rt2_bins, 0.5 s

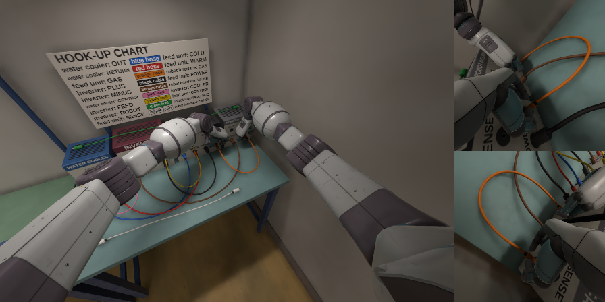R 915 -318 70, 40 -41 -82, -19 84 -51, 12, tips 24 35 133, 26 80 135, 9 54 90. L 869 -113 69, 27 15 -95, -27 96 8, 12, tips 25 -36 133, 26 -81 136, 9 -54 93. Base. Camera 131 -17 736, 70 -15 -70, -21 -98 0

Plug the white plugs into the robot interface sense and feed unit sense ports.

0 90 141 141 148 119 81 232 128 128 128 127 128 128 128 128 129 82 181 174 125 123 176 231 128 128 128 128 129 128 128 128 127 128 128 128
